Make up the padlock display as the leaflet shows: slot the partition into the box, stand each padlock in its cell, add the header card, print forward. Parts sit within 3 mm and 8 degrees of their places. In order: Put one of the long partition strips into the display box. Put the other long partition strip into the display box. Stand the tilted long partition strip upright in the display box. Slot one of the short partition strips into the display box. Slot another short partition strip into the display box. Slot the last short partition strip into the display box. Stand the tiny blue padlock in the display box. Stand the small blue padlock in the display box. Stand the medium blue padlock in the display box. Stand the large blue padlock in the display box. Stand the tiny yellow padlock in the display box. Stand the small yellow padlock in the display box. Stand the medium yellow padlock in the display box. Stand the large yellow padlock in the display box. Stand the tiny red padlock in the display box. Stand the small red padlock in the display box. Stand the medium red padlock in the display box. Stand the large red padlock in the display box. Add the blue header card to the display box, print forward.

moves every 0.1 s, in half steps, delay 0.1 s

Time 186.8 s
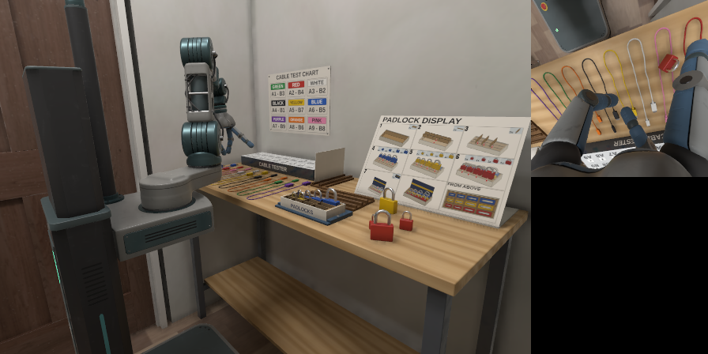C514 R458550571509600499540498592013t500484658i624500638m500516657r376500638e450463502

R460510591512468499500
R461510597514466501500
R463510597514466501500
R463510597514466503500
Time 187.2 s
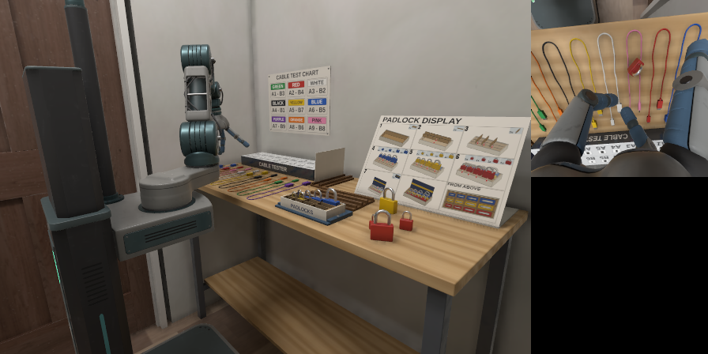C514 R449552591507599509517490598014t500483658i624500638m500516657r376500638e446466515

R461510597514466503500
R463510597514466503500
R463510597514466505500
R463510597515468507500
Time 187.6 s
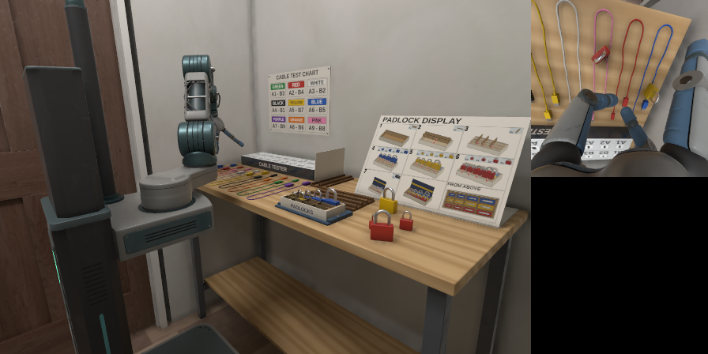C514 R441554612502598519492481598014t500483658i624500638m500516657r376500638e444472528

R464510591515470507500
R469512580512472505500
R480518556508480505500
R490524531506488504500
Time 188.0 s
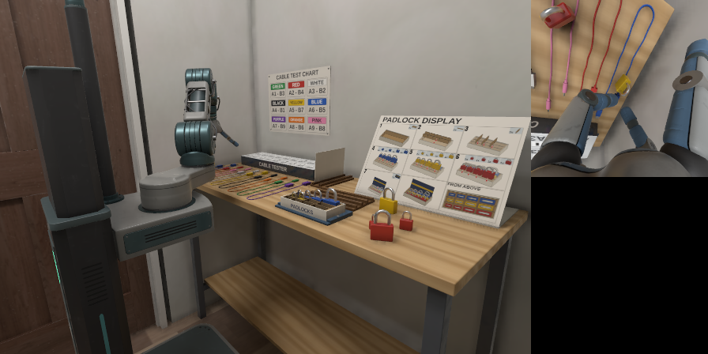C514 R433557630493596526473473593014t500483658i624500638m500516657r376500638e442481541

R497516512504494502500
hold
hold
hold
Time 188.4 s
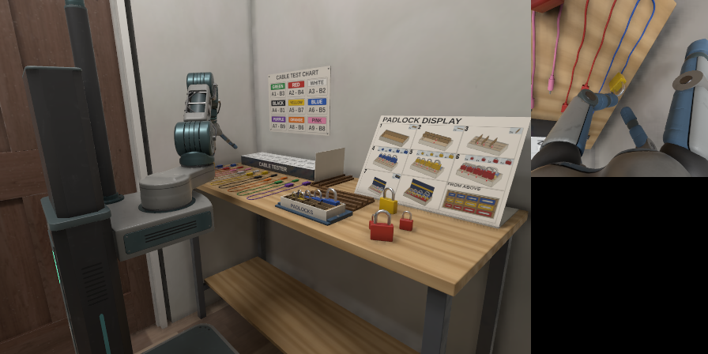C514 R432560632491596527470471591014t500483658i624500638m500516657r376500638e442484544

hold
R490514499502488500500
R482528497502478502500
R486532499500482502500
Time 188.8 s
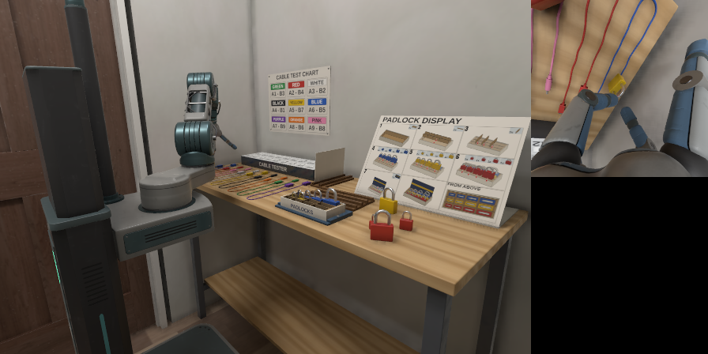C514 R432561632490596528467471590014t500483658i624500638m500516657r376500638e443484544

R494528500
R498520500
R500512500
hold
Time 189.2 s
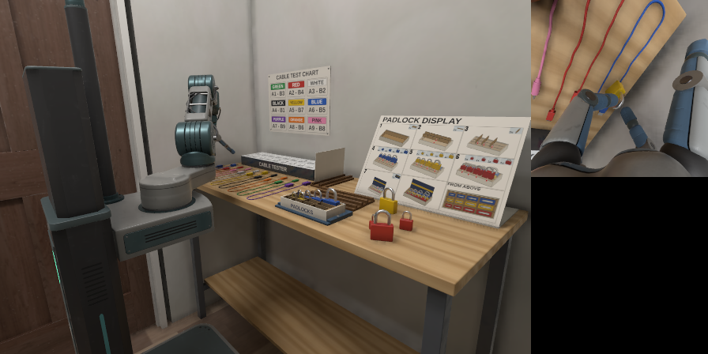C514 R430567632487596527460470587014t500483658i624500638m500516657r376500638e443486545

hold
R500500498
hold
hold
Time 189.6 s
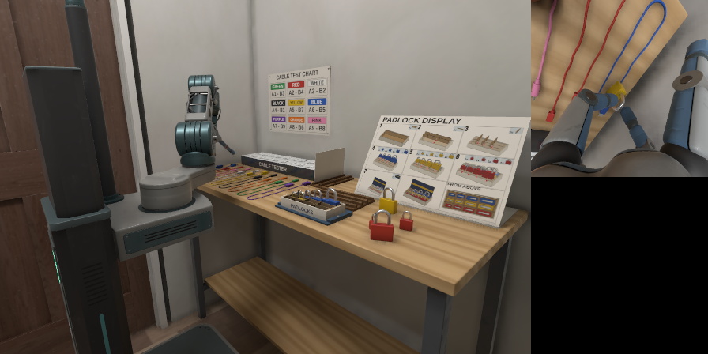C514 R430568632487596527460470587014t500483658i624500638m500516657r376500638e443486546

Rt500505500m500496500
Rt500505498i499500501m500493497r501500501
Rt500504500i500500499m500496500r500500499
Rt500506497i499500501m500491496r501500501
Rt500511494i495500504m500483490r505500504
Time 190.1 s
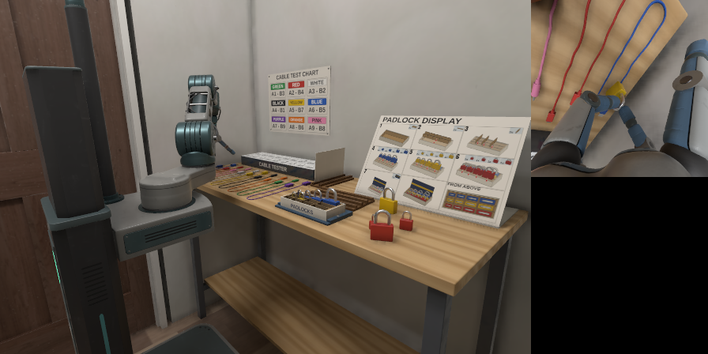C514 R430567632487596527460470587005t500488657i624500638m500512656r376500639e443486545

Rt500513492i493500506m500480487r507500506
Rt500510494m500485490
Rt500509495i493500505m500486492r507500505
Ri493500505r507500505
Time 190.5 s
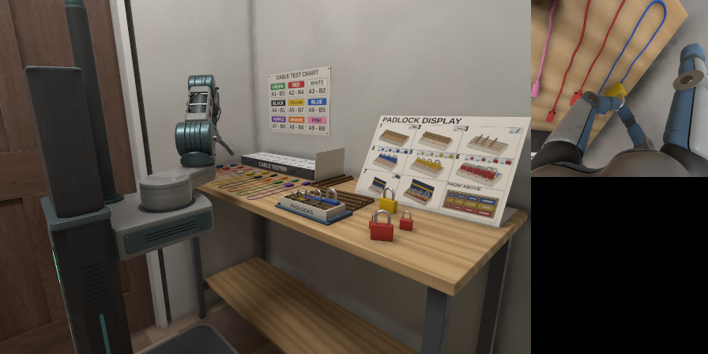C514 R430568632487596527460470587000t500490656i618500643m500509655r382500643e443486545

Ri493500505m500485491r507500505
Ri493500505m500485491r507500505
R502496498i493500505m500486492r507500505
R505478492500504500500t500508496i493500504m500487492r507500504
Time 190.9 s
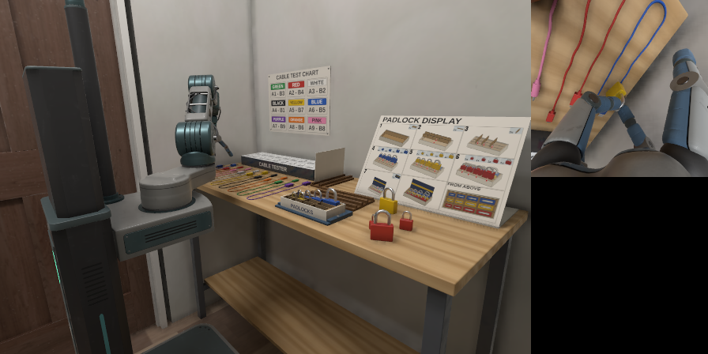C514 R430568632487596527460470587000t500490656i610500649m500509656r390500649e443486545

R513462479500512500500i493500504m500487493r507500504
R529464450500520500500i494500503m500488493
R547478421500526498500t500508496i494500503r505500503
R558484406500530498500
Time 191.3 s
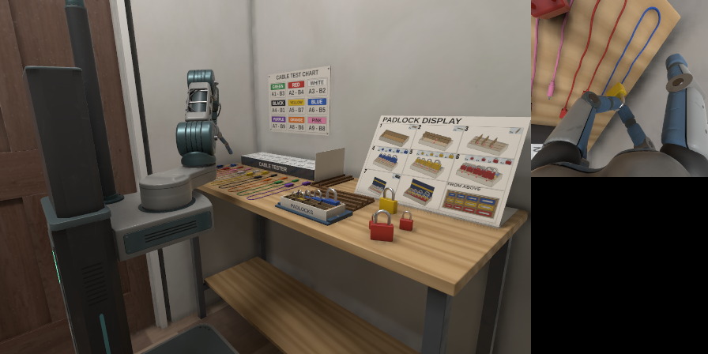C514 R433562627489595528467470590000t500490656i602500654m500509656r398500654e444480540

R559484402498532500500
R558484404498532500500
R560486404498532500500
R557486402496530500500t500507496i499500500r499500499
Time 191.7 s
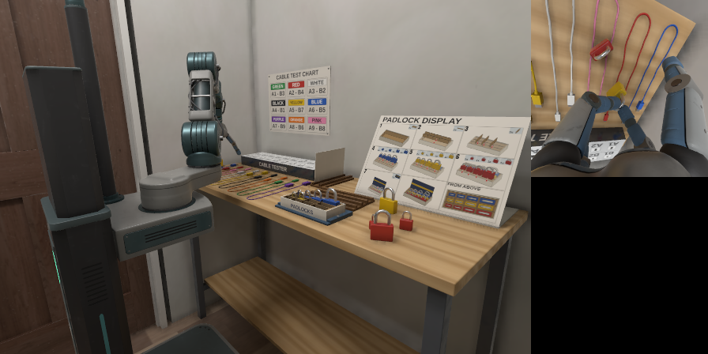C514 R444559610495595530486470594000t500490656i599500655m500509656r401500656e450469521

R558486404496532500500m500489494
R558486404498532500500r500500499
R558486404498532500500r502500501
R560484404496532500500
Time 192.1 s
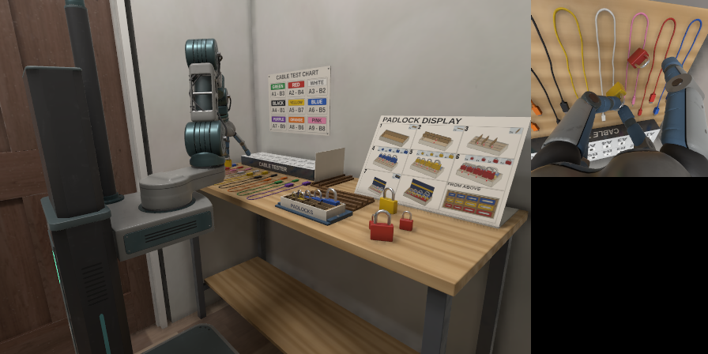C514 R458556587503595530511470595001t500490656i597500656m500509656r401500655e454463502

R558486406496530500500
R558486404498530500500
R558486404498532500500
R560484404496532500500
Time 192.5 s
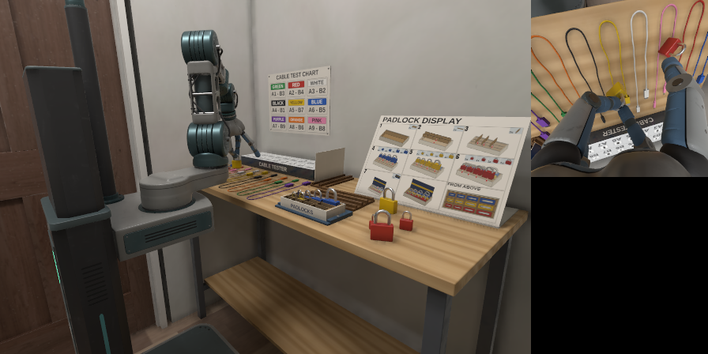C514 R470553566509596528532471590001t500490656i597500655m500509656r402500656e456462482

R560486406496532500500
R560486406498532500500e501516420
R558484404498532500500
R558484404498532500500
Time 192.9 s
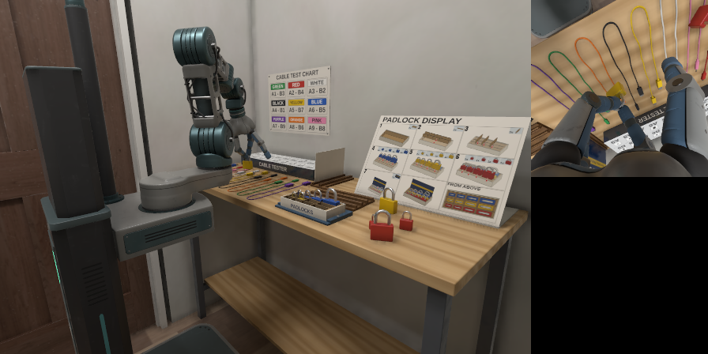C514 R483550546515596524552471580001t500490656i597500655m500510656r402500656e456465464

R558484406498532500500
R560486406498532502500
R560486406498530502500
R560484406498520500500
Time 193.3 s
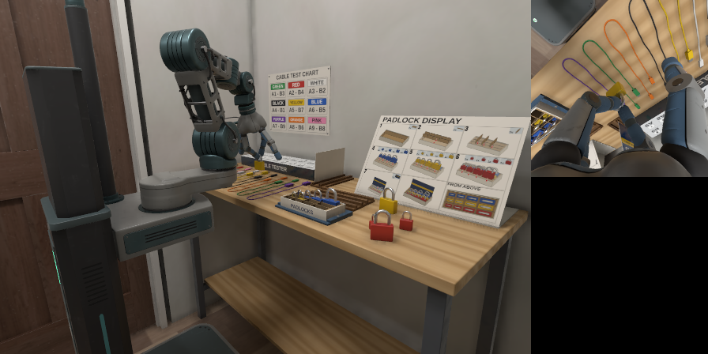C514 R496547525520596520570472566001t500490656i597500655m500510656r402500656e452469449

R560484404
R560484404
R560486404498502500500
R560486406
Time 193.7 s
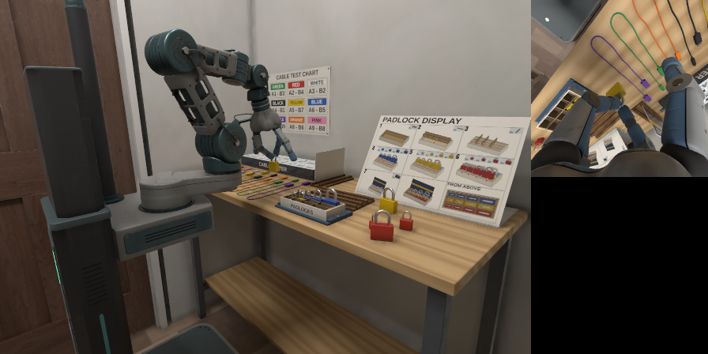C514 R508544505521596518575472560001t500490656i597500655m500510656r402500656e446471441

R560486404
R560486404
R558488404
R558496408
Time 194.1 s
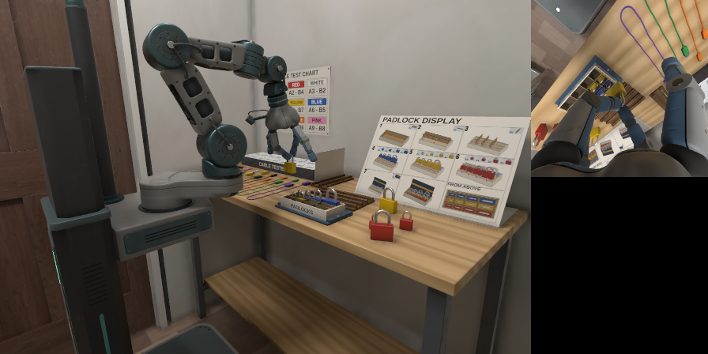C514 R519542487521596517576473560001t500490656i597500655m500510656r402500656e444468441

R554512414
R540546439
R522574464
R507574485
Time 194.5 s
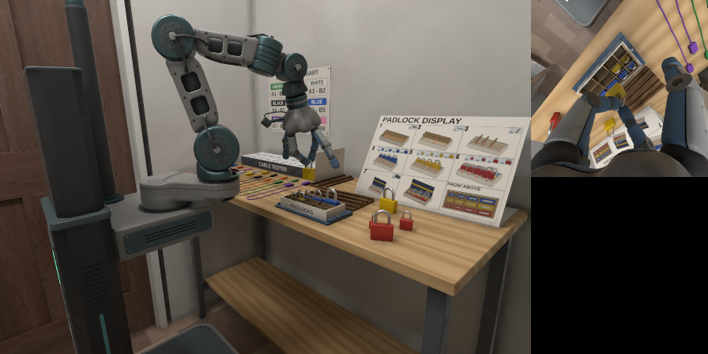C514 R532545467521596518576473560001t500490656i597500655m500510656r402500656e450464441

R502556496
R498530500
R498510502
hold
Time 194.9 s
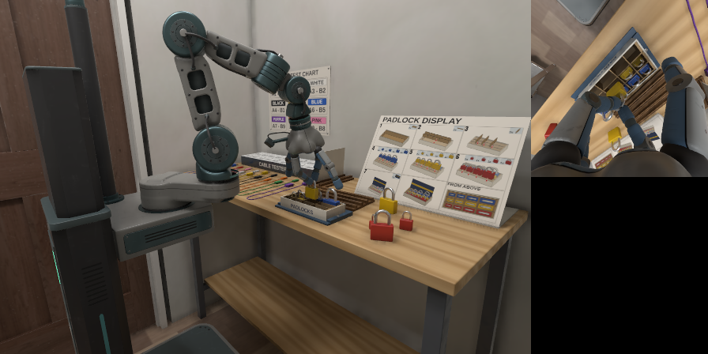C514 R533557465521596517576473560001t500490656i597500655m500510656r402500656e456463442

hold
hold
R500504500
R502510500
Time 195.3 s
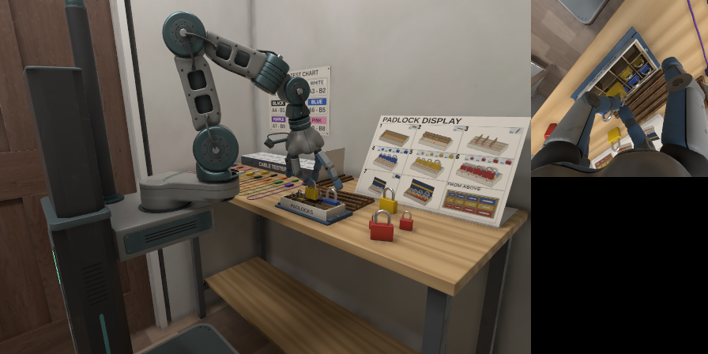C514 R533557465521596517576473559001t500490656i597500655m500510656r402500656e455463442

R502512500
R500512500
R498510500
R500510500
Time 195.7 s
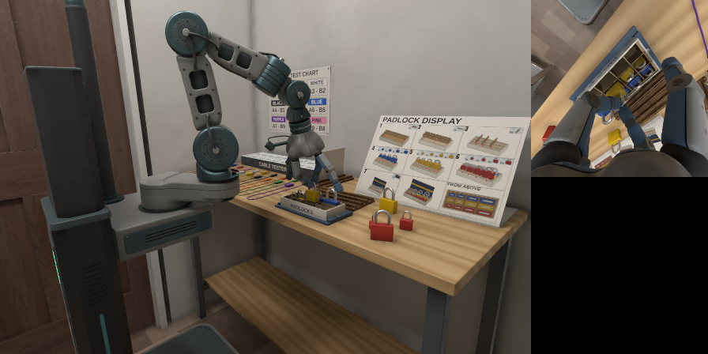C514 R533560465521596517576473559001t500490656i597500655m500510656r402500656e457463442

R500510500
R500512500
R500510500
R500510500
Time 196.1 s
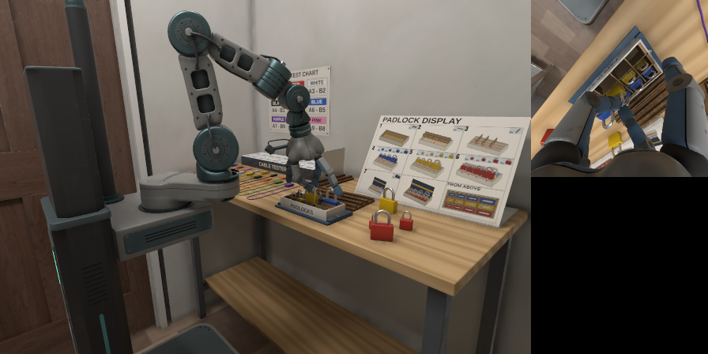C514 R533562465521596517576473559001t500490656i597500655m500510656r402500656e458463443

R498512500
R500512500e508498493
R500510500e509498491
R500510498e507498491
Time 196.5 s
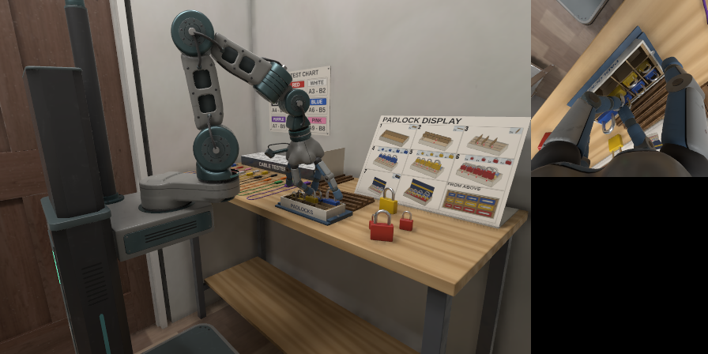C514 R533565465521596517576473560001t500490656i597500655m500510656r402500656e460462443

R500508500e508498493
R500506500e506500494
Re502500496
hold
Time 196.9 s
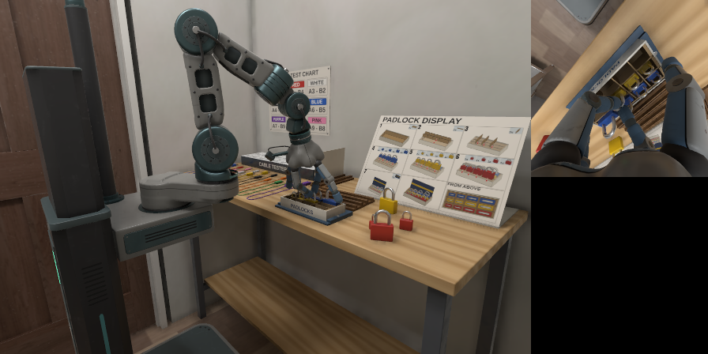C514 R533567465521596517576473559001t500490656i597500655m500510656r402500656e462462441

hold
Rt500496500m500503500
hold
hold
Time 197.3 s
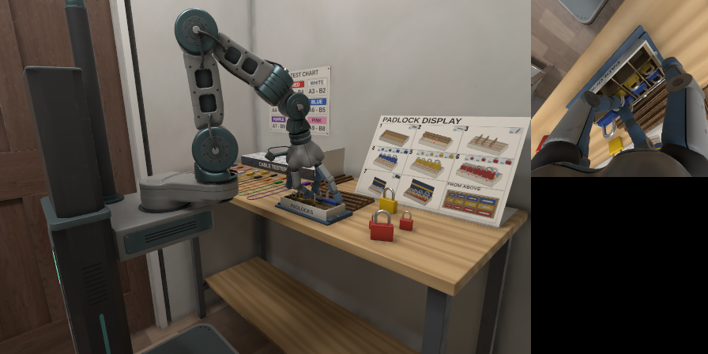C514 R533567465521596517576473559004t500488656i597500655m500511656r402500656e462462441

Rt500496499m500502500
Rt500497500m500501500
Rm500499500
Rm500499500
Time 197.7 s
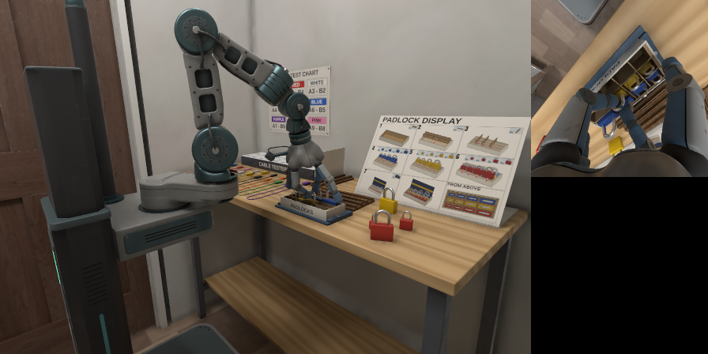C514 R533567465521596517576473559010t500484655i597500655m500513656r402500656e462462441

hold
Rm500499500
R500502500
hold
R500500500
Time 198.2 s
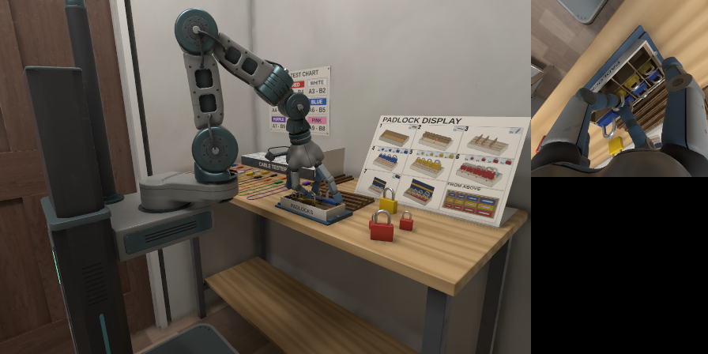C514 R533567465521596517576473559009t500483656i597500655m500511656r402500656e462462441

R500498500t500499502i522500487m500507502r479500487
R500492500i521500487
R500484500i518500488m500505501r482500488e491500489
R504470500i512500490r491500492e487500481
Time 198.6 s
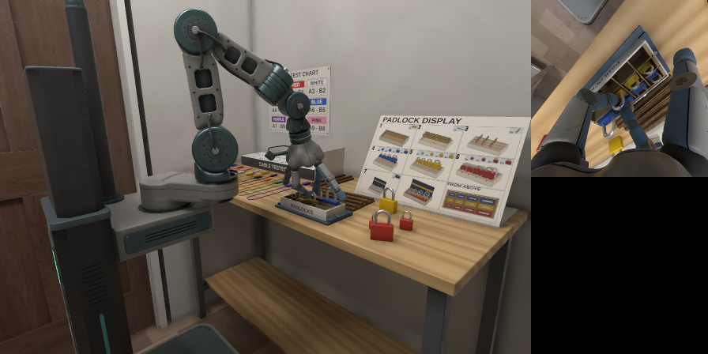C514 R533566465521596517576473559015t500482658i615500646m500516657r385500646e462462441

R514456497r493500494
R544450493i505500496r494500495
R575454489
R597466485498502502500
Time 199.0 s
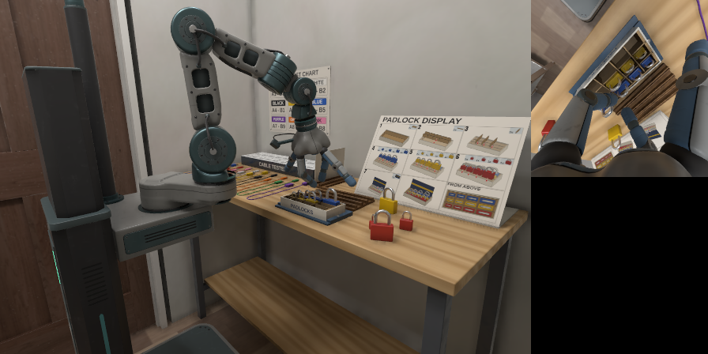C514 R537558464522596517576473559016t500482658i624500638m500517657r377500639e461462439

R605478483494504504500
R609484485491506509500
R611486486489510513500
R609488487489512515500
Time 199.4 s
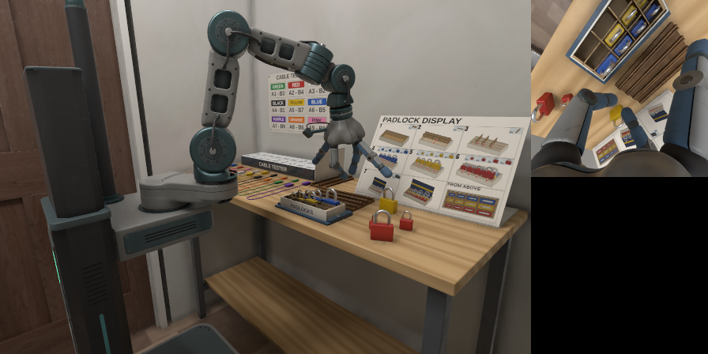C514 R562552460516598512579480558016t500482658i624500638m500517657r376500638e481463442

R609492487489512517500
R603502485489512515500
R591514488489512513500
R560526494491508509500
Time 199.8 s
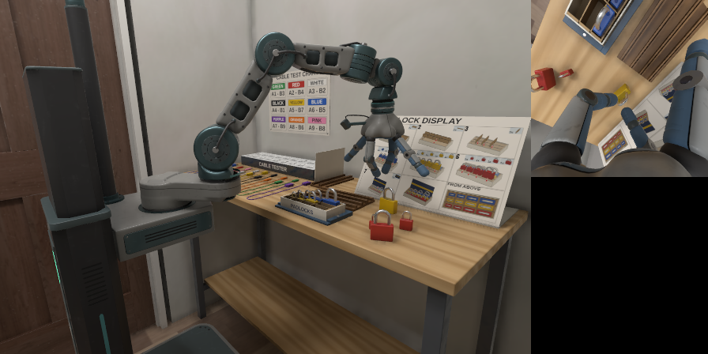C514 R583551457504600503585495552016t500482658i624500638m500517657r376500638e507474448

R530532498494506504500
R510520499
hold
R500500502
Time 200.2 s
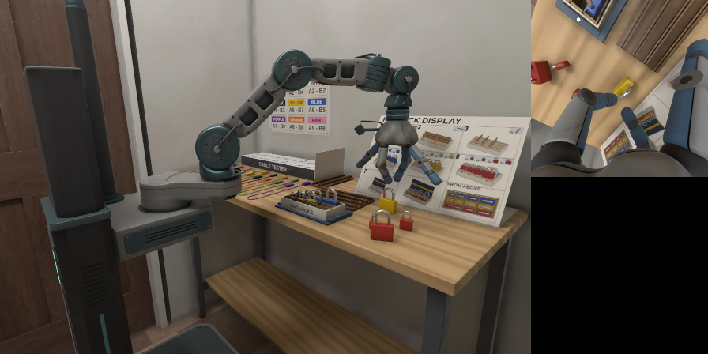C514 R589556456500600500587500549016t500482658i624500638m500517657r376500638e518483451

hold
R500502502500498500500
R497512510500494500500
R495526518500490500500
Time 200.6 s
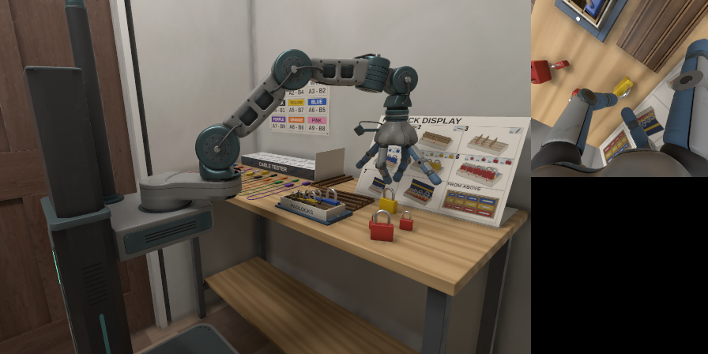C514 R589557456500600500587500550016t500482658i624500638m500517657r376500638e517483452

R497532516
R498530506
R500522500
R500512500
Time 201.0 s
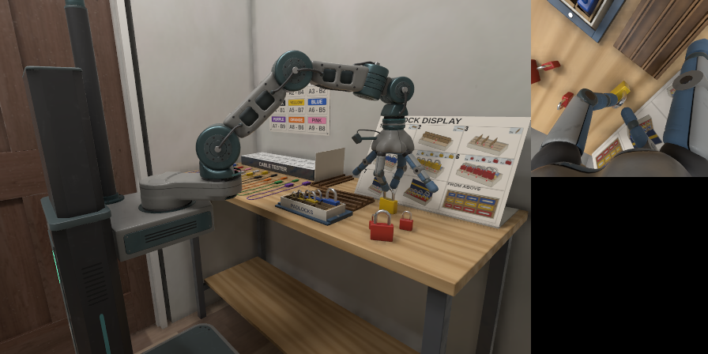C514 R589563459500600500585500553016t500482658i624500638m500517657r376500638e518484453

hold
hold
hold
Rt500505500m500496501
hold
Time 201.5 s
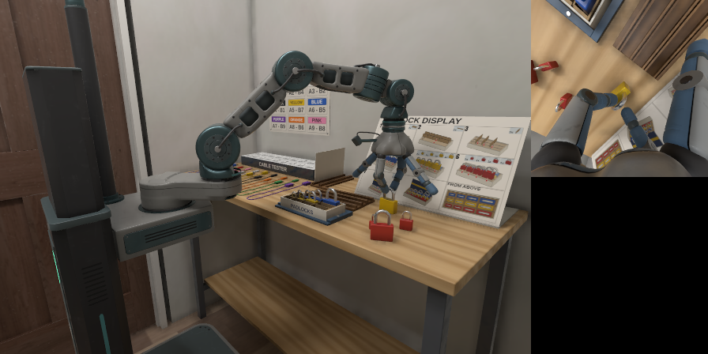C514 R589564459500600500585500553016t500482658i624500638m500517657r376500638e518484453

Rt500501500m500499500
Rt500507497i499500501m500491496r502500501
Rt500501500i499500500m500498500r501500500
Rt500501500i500500499r500500499
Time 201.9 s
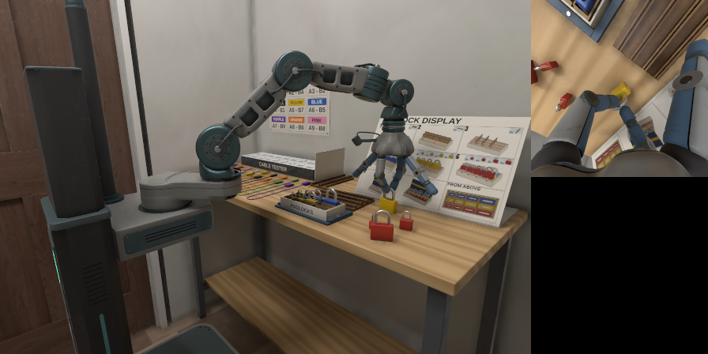C514 R589564459500600500585500553005t500488657i624500638m500512657r377500639e518484453

R500500500t500502499i499500500m500497499r499500500
Rt500506497i497500503m500492495r501500502
Rt500505497i495500504r505500504
Rt500509495m500487492r507500506
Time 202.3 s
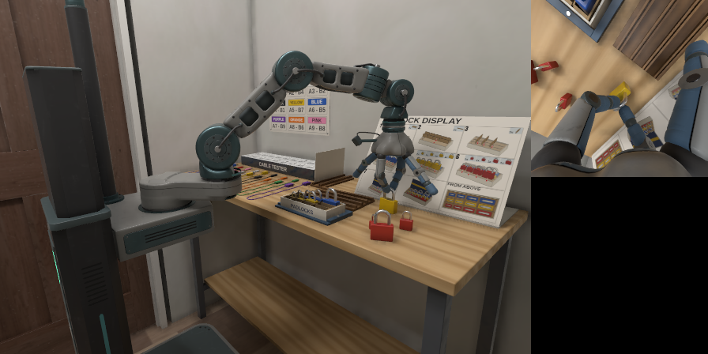C514 R589564459500600500585500553004t500488657i622500640m500511657r377500639e518484453

Rt500516490i493500505m500476484r507500506
Rt500520486m500469477r507500505
Rt500520487i495500504r507500505
R498488500t500519488i495500504r507500505
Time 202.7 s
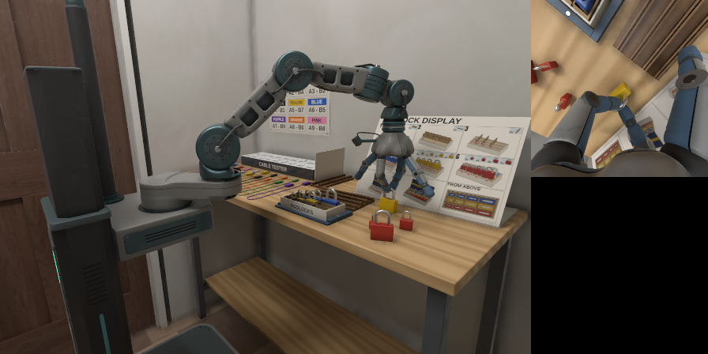C514 R589564459500600500585500553001t500490655i615500645m500511656r385500646e518484453

R496468498i494500504r507500505
R481448491500498500500i493500504r507500505
R459440481500496500500i493500504r507500504
R434446470500496502500
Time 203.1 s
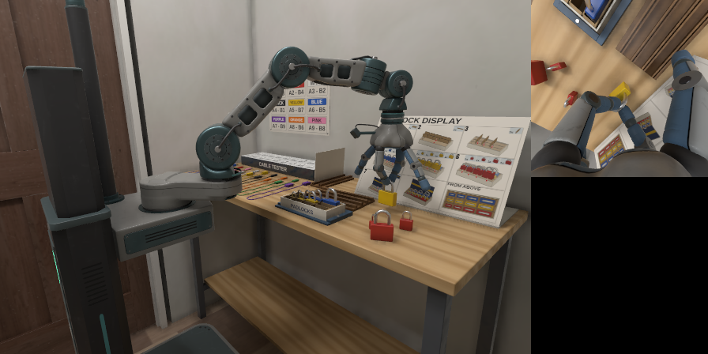C514 R586557458501600500584500554001t500490655i608500649m500511656r394500652e516481452

R417460462500496502500
R409478460500494502500i497500502r503500501e417450464
R405490458i497500502r504500502e415458462
R403496459500496502500i496500502r504500502
